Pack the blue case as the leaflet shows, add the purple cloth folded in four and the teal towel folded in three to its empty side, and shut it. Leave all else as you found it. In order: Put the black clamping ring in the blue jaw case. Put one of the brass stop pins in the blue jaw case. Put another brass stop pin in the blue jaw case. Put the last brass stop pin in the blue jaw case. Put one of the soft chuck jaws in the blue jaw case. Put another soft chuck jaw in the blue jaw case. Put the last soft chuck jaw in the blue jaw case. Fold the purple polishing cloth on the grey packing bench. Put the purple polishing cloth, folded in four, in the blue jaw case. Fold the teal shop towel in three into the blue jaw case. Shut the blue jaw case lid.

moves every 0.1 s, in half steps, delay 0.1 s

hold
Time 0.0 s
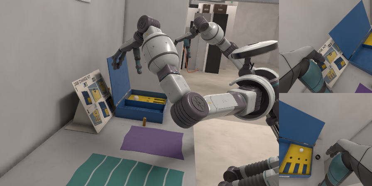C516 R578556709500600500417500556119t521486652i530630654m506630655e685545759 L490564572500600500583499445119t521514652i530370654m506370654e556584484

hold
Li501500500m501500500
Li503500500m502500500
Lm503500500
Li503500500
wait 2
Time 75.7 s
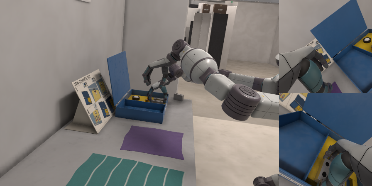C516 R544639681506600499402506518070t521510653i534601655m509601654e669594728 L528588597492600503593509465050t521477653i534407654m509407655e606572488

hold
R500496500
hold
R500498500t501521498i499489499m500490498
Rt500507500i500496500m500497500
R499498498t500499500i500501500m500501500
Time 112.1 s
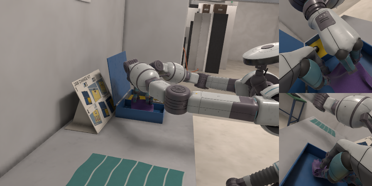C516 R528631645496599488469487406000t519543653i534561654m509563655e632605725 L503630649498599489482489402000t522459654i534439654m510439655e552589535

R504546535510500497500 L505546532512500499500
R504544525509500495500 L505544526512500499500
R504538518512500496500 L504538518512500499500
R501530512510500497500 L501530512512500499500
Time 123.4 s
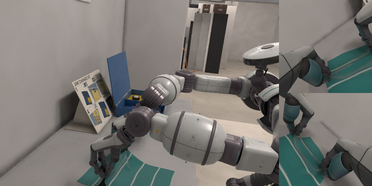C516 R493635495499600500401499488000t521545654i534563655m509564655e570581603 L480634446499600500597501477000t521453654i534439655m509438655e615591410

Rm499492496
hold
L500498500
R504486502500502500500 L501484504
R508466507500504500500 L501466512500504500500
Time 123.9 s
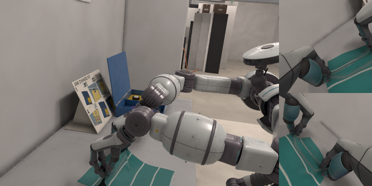C516 R493635495499600500401499488000t521545654i534563655m509564655e570581603 L480634446499600500597501477000t521453654i534439655m509438655e615591410

R515436513500508500500 L503438520500508500500
R522416518500510500500e504450515 L507416528500510500500e487478506
R527400525500512500500e504436515 L508398537500512500500
R528392529502512499500e508432519 L509390544500512500500
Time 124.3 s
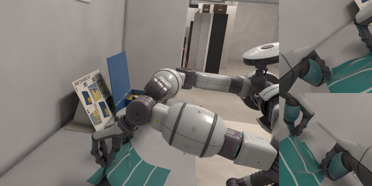C516 R495624497499600500400499493000t521545654i534563655m509564655e570575605 L481624450499600500596501473000t521453654i534439655m509438655e613589411

R528392536499514498500e511416524 L505392552500514500500
R526398543499514498500e516412533 L503398559500516500500
R525402554496516498500e516422546 L499402570500522503500
R528410562493518498500e520424558 L496410579501524504500
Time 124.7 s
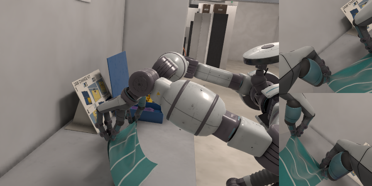C516 R501602504498600499400498502000t521545654i534563655m509564655e573559611 L482602460499600501593502463000t521453654i534439655m509438655e608584414

R527416570492520499500e522424564 L491418586501526504500
R527420573492518499500e522438570 L489422593501526504500
R525428574492518499500e519458569 L490428594499526506500
R522430574492518499500e519464566 L490430594501524504500
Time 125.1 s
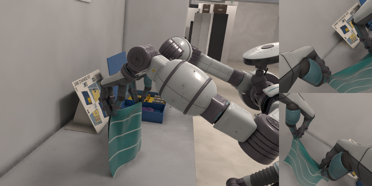C516 R507585517498600494401499515000t521545654i534563655m509564655e577545623 L480585477496600501585504448000t521453654i534439655m509438655e598579422

R524434575492518499500 L493434597501524504500
R525438577490518500500 L493436602504526505500
R527444580491518502500 L494446606502526506500
R526452581491518502500e524478573 L495452611502526506500e455476556
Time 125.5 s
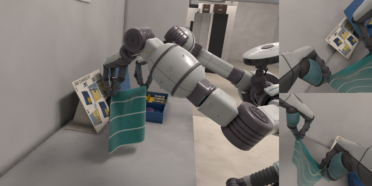C516 R511571532496599487404500527000t521545654i534563655m509564655e580539638 L478571496493600503574508434000t521453654i534439655m509438655e587574431

R527462580490520497500e523484568 L496462612501528504500e453476560
R528468577488522494500e522490564 L496468615500532503500e449478565
R528478575488522491500e520498561 L495478616500534503500e447486572
R524482573487522493500e521500562 L496482618501534502500e451486574
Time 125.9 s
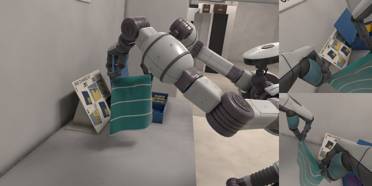C516 R517563548494598480408503540000t521545654i534563655m509564655e585536652 L478563519490599506559510420000t521453654i534439654m509438655e577569444

R526490571487522493500e521506562 L499490618501532502500e454490574
R527494573488522494500t501517494e522508564 L503494620500532503500e458492576
R527498573489522496500e523512565 L505496620501532504500e459494578
R524498573488520497500e526512566 L506498618501532504500e461494579
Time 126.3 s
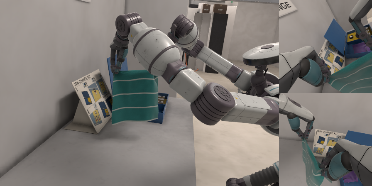C516 R523560562494596472416511553000t522545654i534563655m509563655e590537665 L477560543491599508539511409000t520453654i534439654m509438655e567567459

R523502571488520497500 L506502618501532502500e463494585
R520500571486520498500 L507502619501530502500
R519500569486520498500 L510498619502530503500
R519502569487520500500 L513500620501530504500
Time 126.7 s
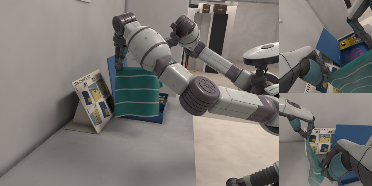C516 R527560576490593464425517564000t522545654i534563655m509563654e595540679 L479560567491599511518512402000t520452654i534439654m509438655e560565476

R519502569487520500500 L511500618500532503500e478486601
R518500568488520501500 L513502620501532502500e482486606
R516500569488520501500e539514556 L515500616502530503500e486486605
R515500567488518501500e540514555 L516500612502528503500e488488604
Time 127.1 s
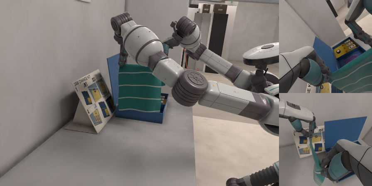C516 R530560590484589457435523572000t522545654i534563655m509563654e602545691 L481560591492599513496513401000t520452654i534440654m509438655e555563497

R514500573491512502500e546516558 L516500604501518502500e493486592
R514504583 L515502597e501490576
R516504592 L516504592e501490566
R516504592 L515504590
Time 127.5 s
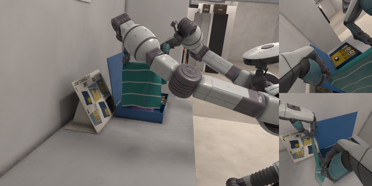C516 R533560605478586454441526576000t522545654i535563655m509563654e611548703 L485560613493599515482514403000t519452654i534440654m509438655e553561516

R517514583 L517516586
R514532576 L514532576
R509552557 L508554555
R506570536e534540537 L504570535e489538499
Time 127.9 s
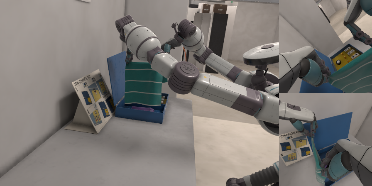C516 R536563622478586454441526576000t522545654i535563655m509563654e621555714 L488563631493599515482514403000t519452654i534440654m509438655e554561527

R504580525e530538532 L501580524e489544486
R505582526e532540531 L503580526
R507578541502500499500e536544533 L507578541
R509576557502500496500e544538534 L510574555
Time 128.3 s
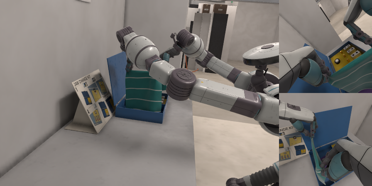C516 R537578629479586454441526576000t522545654i535563655m509563654e628563721 L489578637493599515483514403000t519452654i534440654m509438655e552570527

R510568568505502493500e547536534 L512570570
R514562573507502489500e546530530 L511566573499502498500
R514560573509500488500e543528525 L514560576500502497500
R512560574509500488500e547528527 L511560575500500497500
